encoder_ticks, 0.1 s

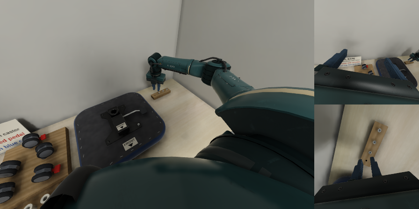R joints 75 45 -81 67 -106 82 -103, 580 -360 73, 8 -9 -99, -82 -57 -2, 22. L joints 44 78 18 116 -88 87 11, 400 389 516, 88 -25 -41, -30 -95 -7, 110. Torso joints 340. Base. Head -34 46. Camera 96 -45 519, 58 -38 -72, -55 -83 0
2906,2557,1128,2807,847,2985,881,22,2551,2940,2255,3369,1047,3033,2169,110,340,0,0,2048,1666,2575

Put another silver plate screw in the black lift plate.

2903,2560,1130,2769,856,2985,856,22,2551,2939,2256,3369,1047,3034,2169,110,340,0,0,2048,1667,2575
